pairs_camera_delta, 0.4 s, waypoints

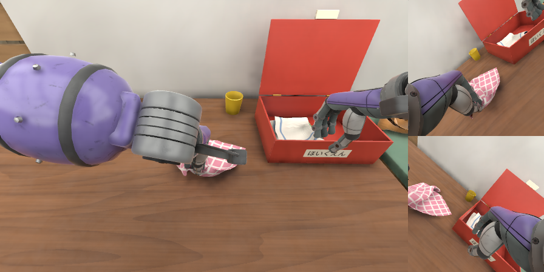R 256 6 399, 0 73 68, -17 -67 72, 28, tips 15 26 124, 21 68 125, 4 68 125, -13 69 121. L -10 66 422, 0 73 68, -14 68 -72, 0, tips 14 -38 125, 20 -50 126, 3 -49 126, -12 -47 122. Base. Head 0 43. Camera 434, 0 -73 -68

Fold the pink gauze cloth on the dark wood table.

R: position x=-18 y=-5 z=+8 thumb thumb_x=+0 thumb_y=+0 thumb_z=+0 index index_x=+0 index_y=-1 index_z=+0 middle middle_x=+0 middle_y=+0 middle_z=+0 ring ring_x=+0 ring_y=+0 ring_z=+0 | L: position x=-35 y=+0 z=+7 rotation rx=+0.0 ry=+0.6 rz=+0.5 thumb thumb_x=+2 thumb_y=-16 thumb_z=-6 index index_x=+0 index_y=+10 index_z=-4 middle middle_x=+1 middle_y=+4 middle_z=-2 ring ring_x=+0 ring_y=+0 ring_z=+0 | base forward=+0 left=+0 turn_left=+0.0 | head pan=+0.1 tilt=+0.0
